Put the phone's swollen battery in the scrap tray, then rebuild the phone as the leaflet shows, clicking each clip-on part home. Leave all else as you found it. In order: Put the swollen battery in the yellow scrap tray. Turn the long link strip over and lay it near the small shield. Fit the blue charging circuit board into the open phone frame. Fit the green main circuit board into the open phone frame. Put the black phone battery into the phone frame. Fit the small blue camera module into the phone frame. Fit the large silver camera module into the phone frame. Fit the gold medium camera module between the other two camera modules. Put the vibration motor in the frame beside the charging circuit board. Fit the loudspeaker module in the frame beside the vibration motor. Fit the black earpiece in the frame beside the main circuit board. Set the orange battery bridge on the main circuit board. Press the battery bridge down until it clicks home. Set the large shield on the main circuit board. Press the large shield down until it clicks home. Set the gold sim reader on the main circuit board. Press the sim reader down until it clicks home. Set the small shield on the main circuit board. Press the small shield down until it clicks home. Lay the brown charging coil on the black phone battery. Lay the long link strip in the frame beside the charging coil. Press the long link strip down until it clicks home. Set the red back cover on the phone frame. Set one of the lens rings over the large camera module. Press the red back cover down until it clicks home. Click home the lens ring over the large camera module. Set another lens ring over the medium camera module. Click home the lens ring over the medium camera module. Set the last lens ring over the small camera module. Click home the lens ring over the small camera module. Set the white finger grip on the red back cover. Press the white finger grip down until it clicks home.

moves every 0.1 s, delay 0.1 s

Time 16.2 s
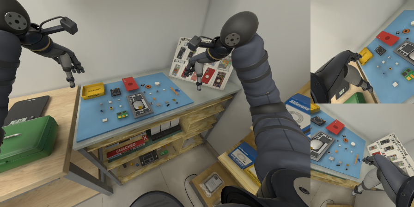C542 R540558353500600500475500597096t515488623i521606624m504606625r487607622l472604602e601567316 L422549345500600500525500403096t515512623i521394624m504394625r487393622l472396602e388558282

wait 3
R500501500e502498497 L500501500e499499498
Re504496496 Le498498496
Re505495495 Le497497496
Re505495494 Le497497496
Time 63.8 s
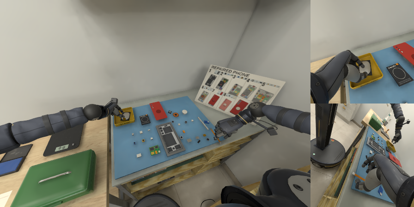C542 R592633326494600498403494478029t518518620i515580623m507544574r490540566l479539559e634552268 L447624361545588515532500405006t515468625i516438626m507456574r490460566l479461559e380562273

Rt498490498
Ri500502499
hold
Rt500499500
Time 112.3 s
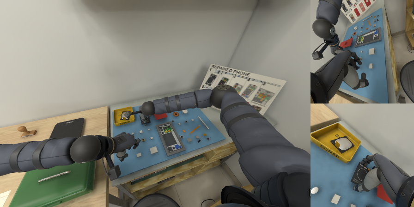C542 R480634361499600501468498595074t515502624i524592625m506592625r490540566l479539560e566562331 L472620300500600500434500425018t517476606i517431608m506456574r490460566l479461559e376566266

Rt500505500i500498500m500499499
Rt500512500i500495500m500497499r500501498l500500498
Rt501520500i500491501m500494500r500500497l501500497
Rm500492500
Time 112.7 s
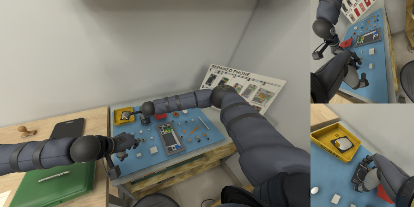C542 R480634361500600501468499595073t515502624i524590625m506590625r490540566l479539560e566562331 L472620300500600500434500425018t517476606i517431608m506456574r490460566l479461559e376566266

Rt501519499i499489500m500490499r500500497l501501497
Rr500500497
R500499500l500500498
R500496500r500501497l500500498
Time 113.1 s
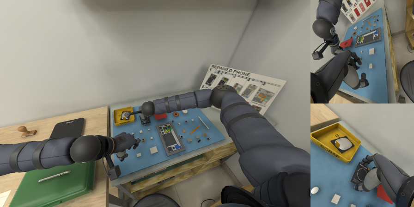C542 R480634361499600501468498595071t515504624i524590625m507590625r490540561l479540556e566562331 L472620300500600500434500425018t517476606i517431608m506456574r490460566l479461559e376566266

R500492499
R500489499r500501497l500501498
R500486500e499488501
R500486500e499488501
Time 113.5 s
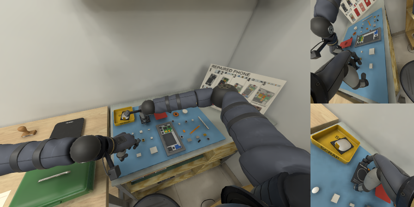C542 R480632361499600501468498595071t515504624i524590625m507590625r490541559l478540553e566561331 L472620300501600500434500425018t517476606i517431608m506456574r490460566l479461559e376566266

R500488499r500501498l500501498e502494500
R500492499e501497500
R500495500
R500498500
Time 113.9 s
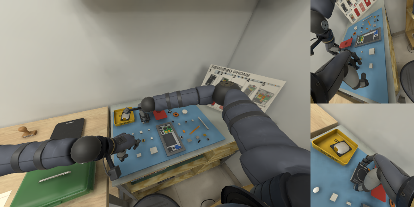C542 R480628361499600501468498595071t515504624i524590625m507590625r490541557l478541552e567558331 L472620300501600500434500425018t517476606i517431608m506456574r490460566l479461559e376567266

hold
hold
R511495490500500501500
R523490479499500503500
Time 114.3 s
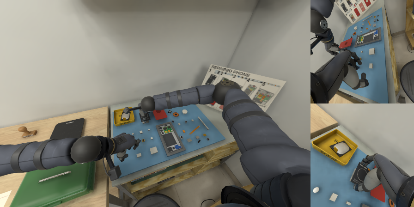C542 R480627361499600501468498595071t515504624i524590625m507590625r490542556l478542551e567558331 L472620300501600500434500425018t517476606i517431608m506456574r490460566l479461559e376567266

R535490468499500505500
R544494460499500506500e553500482
R548498456499500507500e557502475
R547501456498500507500e556502470
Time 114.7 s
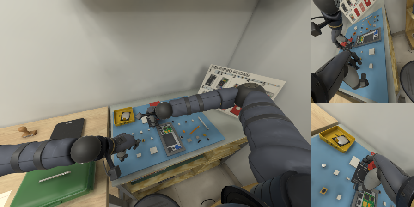C542 R494624349493600501468497595071t515504624i524590625m507590625r490542556l478542551e584558326 L472620300501600500434500425018t517476606i517431608m506456574r490460566l479461559e376567266

R543504459498500506500
R538506465498499505500
R530507471499499504500
R522508478499500503500
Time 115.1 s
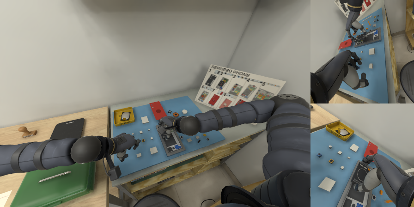C542 R514625330483598499468496595071t515504624i524590625m507590625r490542556l478542551e607560312 L472621300501600500434500425018t517476606i517431608m506456574r490460566l479461559e376567266

R513507487
R506505494
R502503498
hold
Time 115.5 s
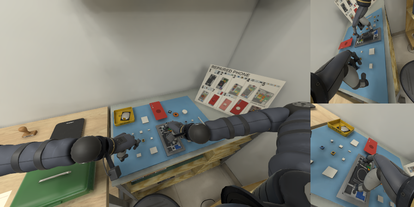C542 R519628325481598498468496595071t515504624i524590625m507590625r490542556l478542551e615561305 L472621300501600500434500425018t517476606i517431608m506456574r490460566l479461559e376567266

hold
hold
R499505501
R498510502
R498510501499500501500
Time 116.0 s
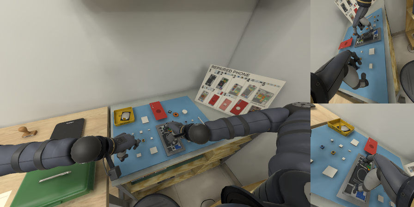C542 R519629325481598498468496595071t515504624i524590625m507590625r490542556l478542551e614562305 L472621300500600500434500425018t517476606i517431608m506456574r490460566l479461559e376567266

R499507500
R500504500500500500500
R500502500
R500502499
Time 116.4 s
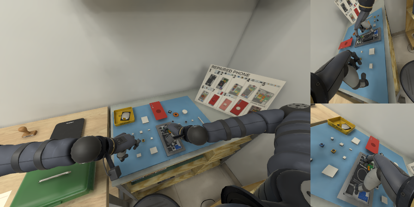C542 R518632325480598497468496595071t515504624i524590625m507590625r490542556l478542551e614564305 L472621300500600500434500425018t517476606i517431608m506456574r490460566l479461559e376567266

R501501498
R501501499499500499500
hold
R500500500499500499500
